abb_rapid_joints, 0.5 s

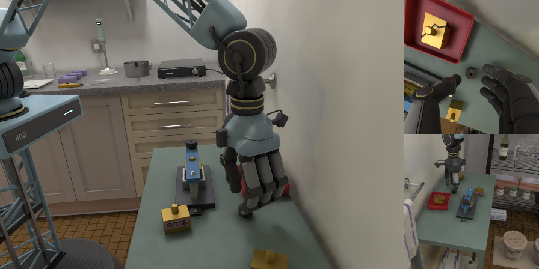R joints 9 43 -5 88 5 50 34, 789 -154 61, 0 0 -100, 65 -76 0, 44, tips 0 -35 176, 30 32 178, 0 33 178, -30 32 178. Torso joints 478. Camera 819 -663 403, -21 90 -38, 98 20 -5
MoveAbsJ [8.5,42.6,-5.1,88.2,4.7,49.6,33.7], vmax, fine, tool0;
g_MoveTo 44.4;
Set_thumb [0.0,-35.0,176.0];
Set_index [30.3,31.9,178.0];
Set_middle [0.0,32.7,178.5];
Set_ring [-30.3,32.1,178.2];
Set_torso [477.7];

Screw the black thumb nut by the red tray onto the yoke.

MoveAbsJ [8.8,43.9,-4.6,88.9,4.4,47.6,32.1], vmax, fine, tool0;
g_MoveTo 44.0;
Set_thumb [0.0,-34.8,176.0];
Set_index [30.3,32.2,178.0];
Set_middle [0.0,32.8,178.5];
Set_ring [-30.3,32.4,178.3];
